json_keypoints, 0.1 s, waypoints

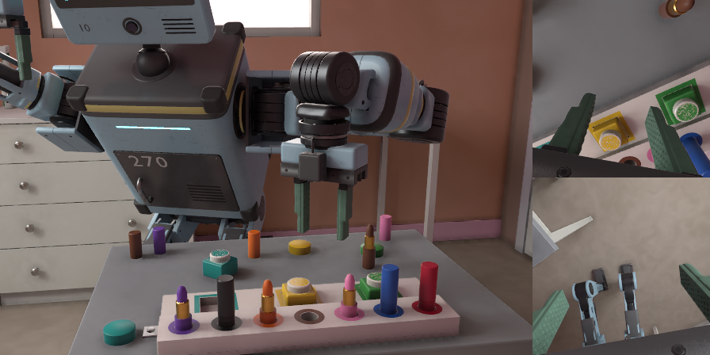R 455 -166 302, 0 0 -100, 0 -100 0, 110. L 532 407 94, 1 1 -100, 32 95 1, 50. Base. Camera 1234 485 346, -94 -22 -25, -22 98 -1
{"right": {"points": [454.9, -166.5, 422.3, 454.9, -101.5, 302.3, 454.9, -231.5, 302.3]}, "left": {"points": [531.6, 405.7, 213.7, 543.7, 439.9, 94.1, 521.1, 373.1, 93.4]}, "base": [0.0, 0.0, 0.000]}

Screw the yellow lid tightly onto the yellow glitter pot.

{"right": {"points": [454.8, -166.3, 422.4, 454.8, -101.4, 302.4, 454.9, -231.4, 302.4]}, "left": {"points": [498.5, 395.0, 202.6, 495.6, 429.8, 82.5, 500.9, 359.5, 82.7]}}
